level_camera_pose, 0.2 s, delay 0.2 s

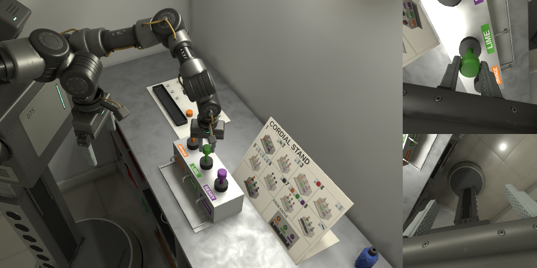R -246 661 608, 0 100 0, -21 0 -98, 110. L 21 952 849, -1 100 0, -100 -1 8, 31. Base. Camera 1171, 0 72 69, 100 0 0
R439665402500600500479500402110 L505738462499600500400499508031 B500500500

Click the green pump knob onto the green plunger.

R438665402500600500479500402110 L505740462500600500400500508018
